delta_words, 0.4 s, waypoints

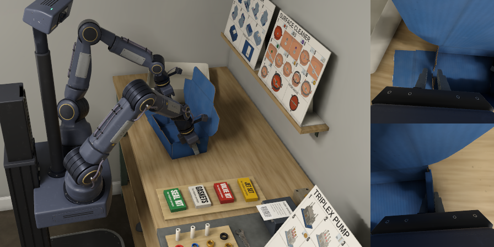R 88 1223 1675, 33 93 13, 37 0 -93, 9. L -27 1137 1907, 28 95 11, 37 0 -93, 24. Base. Camera 2102, 2 54 84, 100 -4 0

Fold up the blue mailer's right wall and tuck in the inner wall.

R right 5 up 1 near 10 tipright 1 close 2 L left 31 down 13 away 65 tipnear 5 tipleft 12 close 6 B500500500
